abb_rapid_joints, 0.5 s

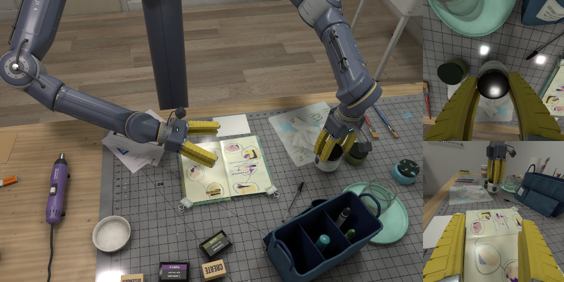R joints 51 37 -87 91 3 8 -131, 616 -13 85, 41 87 -26, 91 -42 0, 100. L joints 64 24 -60 50 94 -107 59, 756 301 84, 1 0 -100, 8 -100 0, 58. Camera 1190 -251 891, -58 22 -79, 35 94 1
T_ROB_R: MoveAbsJ [51.2,37.0,-87.5,91.0,2.6,8.3,-131.0], vmax, fine, tool0;
T_ROB_R: g_MoveTo 100.2;
T_ROB_L: MoveAbsJ [64.3,23.8,-59.6,49.6,93.9,-107.0,58.8], vmax, fine, tool0;
T_ROB_L: g_MoveTo 57.6;

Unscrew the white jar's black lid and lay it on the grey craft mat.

T_ROB_R: g_MoveTo 100.1;
T_ROB_L: MoveAbsJ [64.2,24.8,-61.8,65.3,100.5,-115.8,68.0], vmax, fine, tool0;
T_ROB_L: g_MoveTo 42.5;
